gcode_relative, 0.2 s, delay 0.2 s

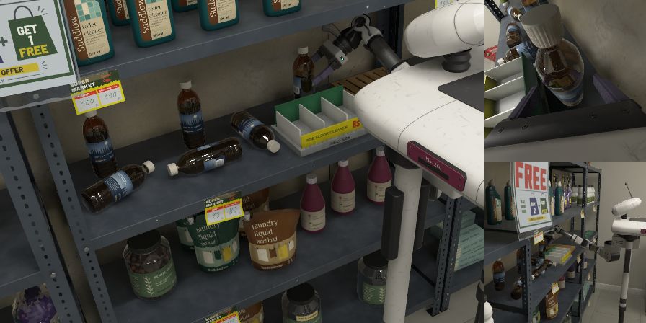R 883 -100 1107, 18 80 -57, 98 -22 0, 102. Base. Camera -581 787 1881, 78 -32 -54, -44 -89 -10

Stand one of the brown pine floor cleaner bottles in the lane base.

G91 G1 X0.7 Y4.1 Z-2.8
